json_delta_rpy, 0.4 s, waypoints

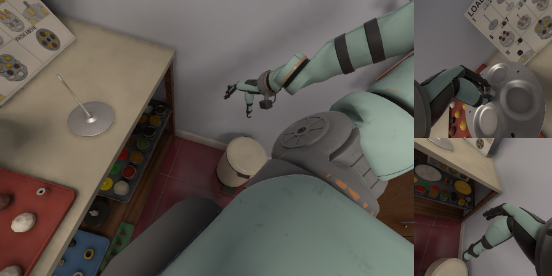R 303 -409 72, -7 7 -100, 100 -2 -7, 81, tips 13 -10 103, 18 89 104, 3 90 105. L 597 230 163, 2 -1 -100, -85 -53 -1, 8, tips 12 -27 104, 21 -50 106, 5 -45 105. Base. Head -43 53. Camera 151 -51 496, 26 -41 -87, -67 -73 14

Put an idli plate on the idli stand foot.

{"right": {"position": {"x": 0.0, "y": -0.3, "z": 0.0}}, "left": {"position": {"x": -85.2, "y": -110.8, "z": 44.4}, "rotation": {"roll": -0.7, "pitch": 0.1, "yaw": 1.1}, "grip": 0.00, "thumb": {"thumb_x": 1.8, "thumb_y": -7.4, "thumb_z": -1.8}, "index": {"index_x": -2.0, "index_y": 8.0, "index_z": -3.0}, "middle": {"middle_x": 0.0, "middle_y": 0.0, "middle_z": -1.0}}, "base": {"forward": 0.0, "left": -0.1, "turn_left": 0.0}}
